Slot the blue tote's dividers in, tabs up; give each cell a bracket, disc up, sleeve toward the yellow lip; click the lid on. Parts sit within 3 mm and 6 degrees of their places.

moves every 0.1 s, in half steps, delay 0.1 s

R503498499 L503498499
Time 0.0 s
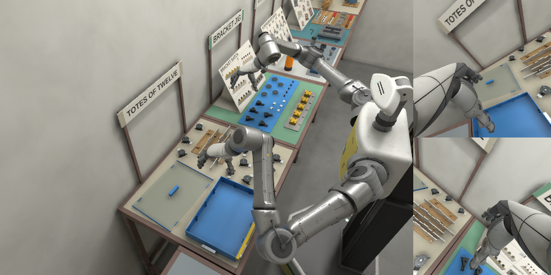C544 R542712560500600500407500537104t509490633i525612635m507613635r489613631e633692597 L505715434500600500593500463104t509510633i525388635m506387635r489387631e549714353

hold
L503494499
R503500499e498498499 L503490499e498494503
Re499496502 L503484499e498488503
L502480501e499484502
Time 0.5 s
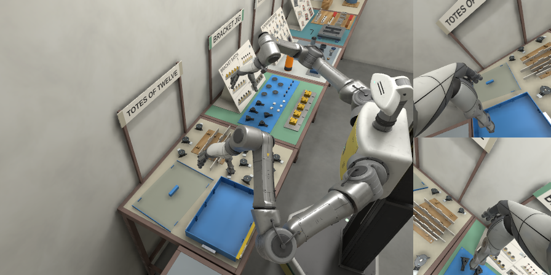C544 R542712560500600500407500537104t509490633i525612635m507613635r489613631e633691598 L505714434500600500593500463104t509510633i525388635m506387635r489387631e549713353

Re499492502 L502478501e498482503
Re501492503 L503476499e498480503
Re501488503 L503472499e498476503
Re501488503 L503468499e499472502
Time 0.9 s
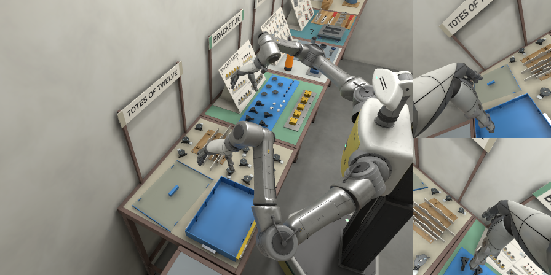C544 R542712560500600500407500537104t509490633i525612635m507613635r489613631e634689598 L505709434500600500593500463104t509510633i525388635m506387635r489387631e549708353

R503500499e502486501 L503466499e498468503
Re502486501 L503462499e498466503
Re502484501 L503460499e498466503
Re502482501 L502456501e497462505
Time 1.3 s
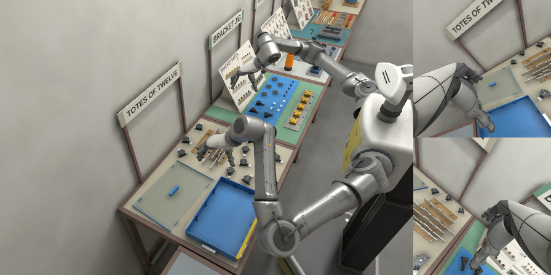C544 R542712560500600500407500537104t509490633i525612635m507613635r489613631e635685599 L505701434500600500593500463104t509510633i525388635m506387635r489387631e549700353

Re502486501 L503456499e497462505
Re502484501 L503454499e497460505
Re502482501 L503454499e497460505
Re502482501 L503460499e498464503
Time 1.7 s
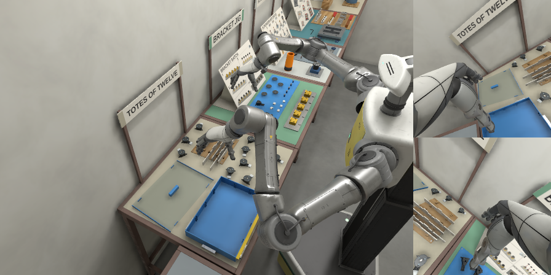C544 R542712560500600500407500537104t509490633i525612635m507613635r489613631e636681599 L505692434500600500593500463104t509510633i525388635m506387635r489387631e549692353

Re502484501 L503464499e498468503
Re500486500 L503466499e501468503
Re500484500 L503460499e500462504
Re502480501 L503452499e498458503
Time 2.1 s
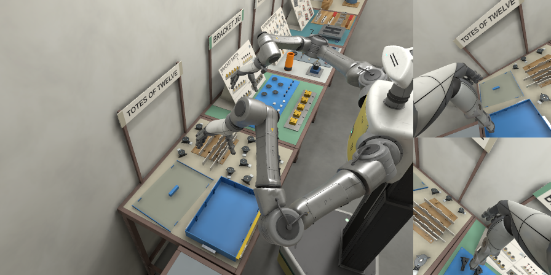C544 R542712560501600500407501537104t509490633i525612635m507613635r489613631e637677600 L505684434500600500593500463104t509510633i525388635m506387635r489387631e549684353

Re500482500 L503458499e498464503
Re500486500 L503466499e500468504
Re501482498 L503462499e498466503
Re501480498 L503456499e498460503
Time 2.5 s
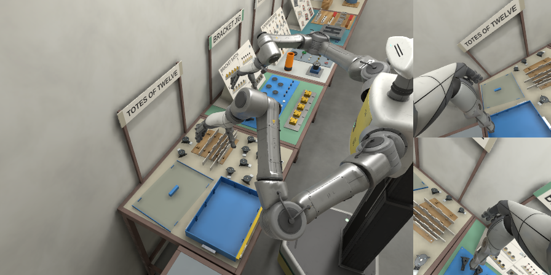C544 R542712560500600500407500537104t509490633i525612635m507613635r489613631e637673600 L505676434500600500593500463104t509510633i525388635m506387635r489387631e549676353

Re501482498 L503456499e498460503
Re501480498 L503458499e498460503
Re499482497 L503460499e498464503
Re499484497 L503464499e498466503
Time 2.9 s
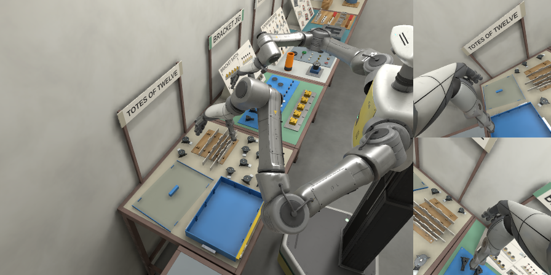C544 R542712560501600500407501537104t509490633i525612635m507613635r489613631e638668600 L505668434500600500593500463104t509510633i525388635m506387635r489387631e549667353

Re499484497 L502466501e498468503
Re499484497 L503468499e499470502
R503496499e499486497 L503472499e499474502
Re498490496 L503476499e499478502
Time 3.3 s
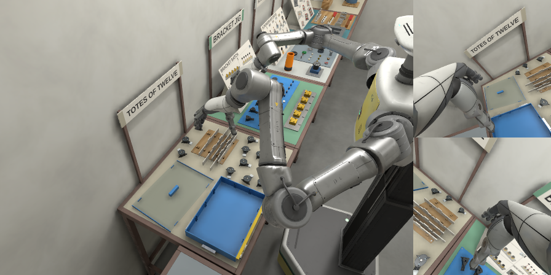C544 R542712560500600500407500537104t509490633i525612635m507613635r489613631e639665600 L505662434500600500593500463104t509510633i525388635m506387635r489387631e549661353

Re498492496 L503480499e498484503
L503484499e499488502
L503488499
L503492499
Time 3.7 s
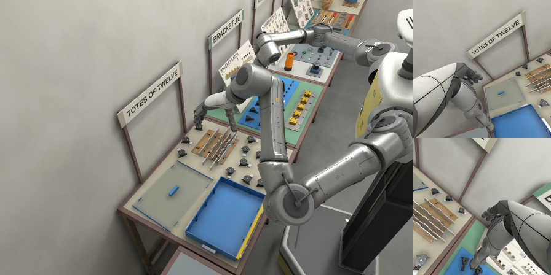C544 R542712560500600500407500537104t509490633i525612635m507613635r489613631e639663599 L505658434500600500593500463104t509510633i525388635m506387635r489387631e549657352

hold
hold
hold
B501501500
B503507499
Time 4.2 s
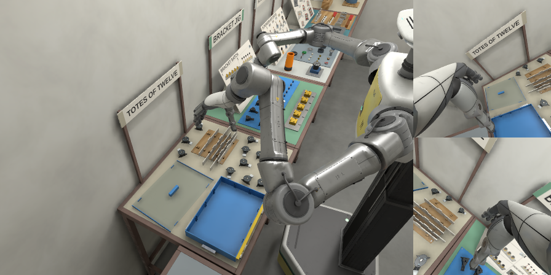C544 R542712560500600500407500537104t509490633i525612635m507613635r489613631e639663599 L505658434500600500593500463104t509510633i525388635m506387635r489387631e549657352

B506517499
B510528498
B514538497
B517546497
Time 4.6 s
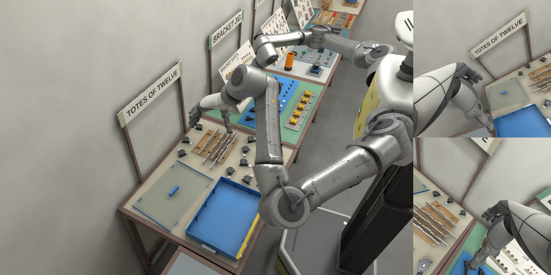C544 R536712553500600500407500538104t509490633i525612635m507613635r489613631e632663591 L498658427500600500593500462104t509510633i525388635m506387635r489387631e541657345

B520553496
B522558496
B524562495
B525564495
